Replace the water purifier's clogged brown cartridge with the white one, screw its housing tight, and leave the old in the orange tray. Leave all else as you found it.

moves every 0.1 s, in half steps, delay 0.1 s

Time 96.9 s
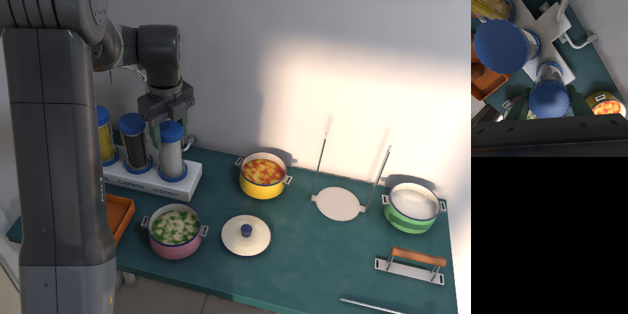C545 R470664427500600500573500569057e455548355

R499500496500512500517
hold
hold
hold
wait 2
R502494498500504500500
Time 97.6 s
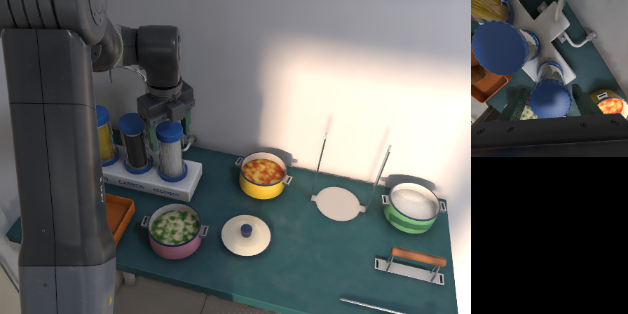C545 R470664426500600500576500565074e455548355

R502486498
R500474498
R500456498
R502436498
R502420491
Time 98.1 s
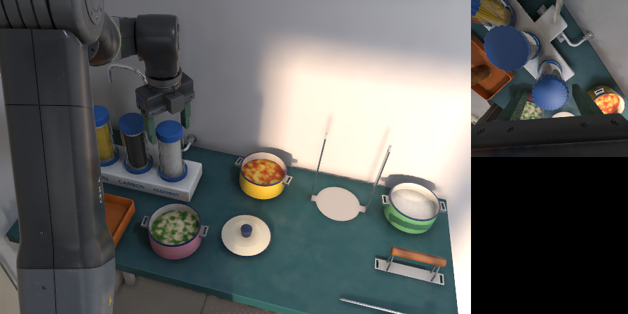C545 R470657426500600500577500564074e455546352

R502416479500500500512
R502422459
R504436440500500500525
R506452425
R505466424500500500514
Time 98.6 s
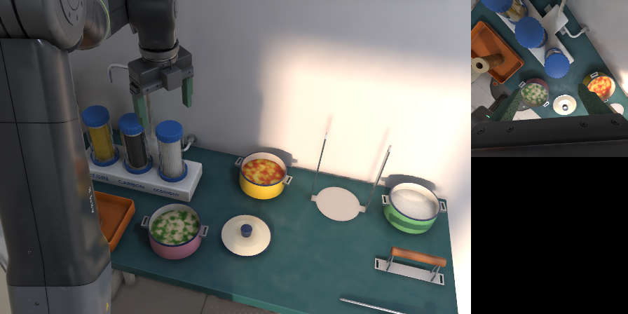C545 R470638417500600500577500564100e456539337

R506476436
R504482450498500500503
R502488467
R500492482
R500496492
